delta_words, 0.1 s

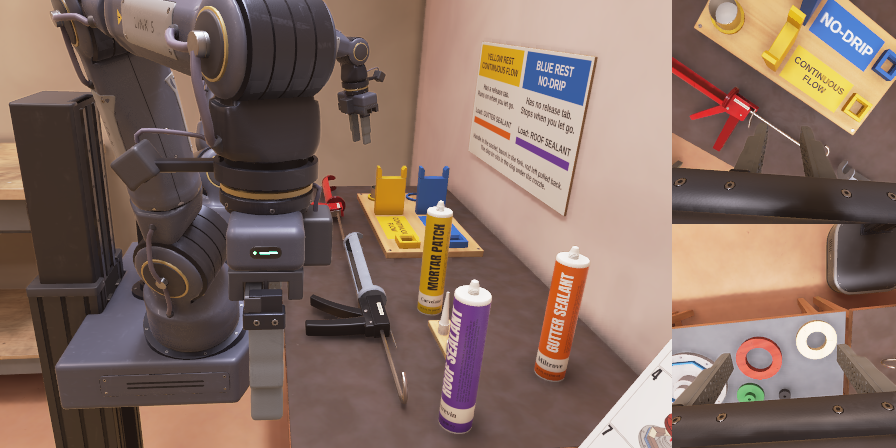R -44 242 358, 0 100 0, -10 0 99, 110. L 78 303 1431, 16 98 8, 58 -3 -81, 33. Base. Camera 559, 1 36 93, 100 -4 0

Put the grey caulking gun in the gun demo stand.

R right 0 L left 9 up 8 near 55 tipnear 1 cw 3 tipleft 2 B500500500
